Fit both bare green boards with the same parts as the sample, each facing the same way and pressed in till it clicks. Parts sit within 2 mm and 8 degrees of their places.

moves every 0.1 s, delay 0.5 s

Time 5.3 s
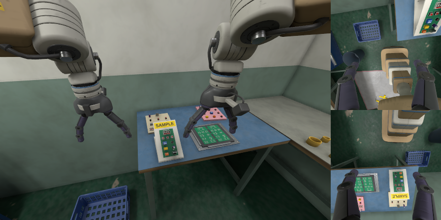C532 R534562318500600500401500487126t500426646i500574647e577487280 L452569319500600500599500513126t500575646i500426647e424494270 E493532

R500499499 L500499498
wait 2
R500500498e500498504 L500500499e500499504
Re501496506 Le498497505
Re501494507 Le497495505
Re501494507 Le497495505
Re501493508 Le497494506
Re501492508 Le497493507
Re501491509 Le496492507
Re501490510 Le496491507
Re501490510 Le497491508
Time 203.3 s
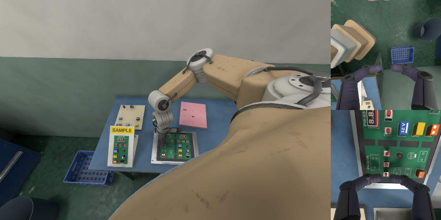C553 R498656316500600499496499400016t500483629i500516630e535558345 L373617225501600501402501521019t500518630i500483630e376526174 E460553

R520445534e535450503 L495498487499508501500
R521449533e535454498
R516469524e524472497 L501498500
R511487515e513489498
R506498507
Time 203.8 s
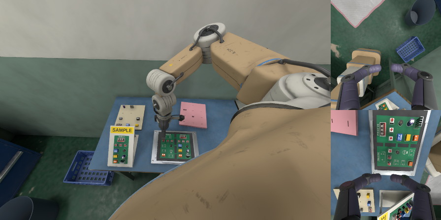C553 R501632323499600500496500400018t500482630i500517631e542536350 L356619202501600501427500569019t500518630i500483630e381531158 E460553

hold
hold
hold
hold
hold
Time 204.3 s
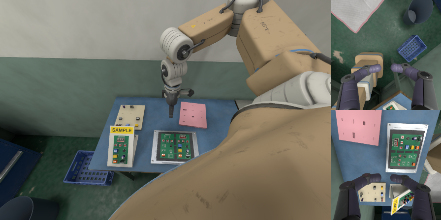C553 R508615336500600500496499400018t500482630i500517631e554523349 L355619200501600500430500572019t500518630i500483630e380532157 E460553

L503498500
hold
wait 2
B500500499
B500500493
B500499484
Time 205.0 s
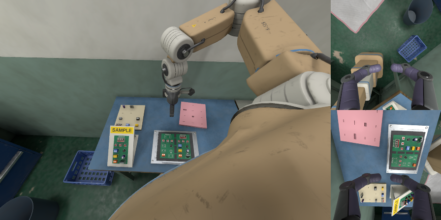C553 R508615336500600500496500400018t500482630i500517631e554523349 L355619200500600500430500572019t500518630i500483630e381532157 E460553

B500498475
B501498467
B501497459
B500497452
L502498500 B500497445
B501496438
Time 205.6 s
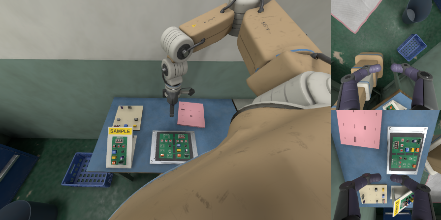C553 R508615336500600500496500400018t500482630i500517631e555523349 L355619200501600500430500572019t500518630i500483630e381532157 E460553

B501495433
B501495429
B501495423
B501495422
B500494418
